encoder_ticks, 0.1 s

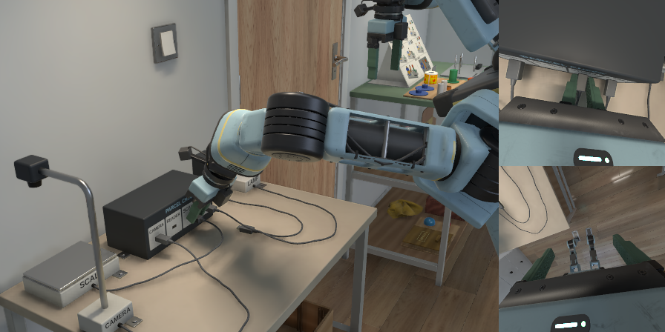R joints 155 26 -92 97 -55 100 -106, 423 -88 328, 0 0 -100, 0 -100 0, 110. L joints -38 133 45 92 78 -43 59, 648 356 49, 51 5 -86, 11 -99 1, 18. Torso joints 396. Base. Camera -159 1154 628, 58 -72 -38, -78 -62 -2
3810,2340,1004,3147,1426,3185,840,110,1613,3563,2558,3096,2934,1562,2721,18,396,0,0,2048

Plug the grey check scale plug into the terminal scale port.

3810,2340,1004,3148,1426,3185,840,110,1614,3563,2558,3100,2931,1561,2725,38,396,0,0,2048
